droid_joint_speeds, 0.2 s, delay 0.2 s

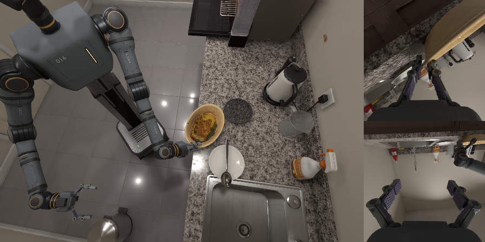R joints 3 41 73 129 -61 87, 562 -316 174, 63 77 -12, -77 64 8, 106. L joints 42 -15 25 -73 -76 -116, 627 239 42, 28 80 -53, -58 57 57, 12. Torso joints 888. Camera 777 68 987, -32 19 -93, 60 80 -5

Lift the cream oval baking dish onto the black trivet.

[0.01, 0.00, -0.01, 0.00, -0.01, 0.00, 0.00, 0.01, 0.00, -0.03, 0.00, 0.00, 0.01, 1.00, 0.000]
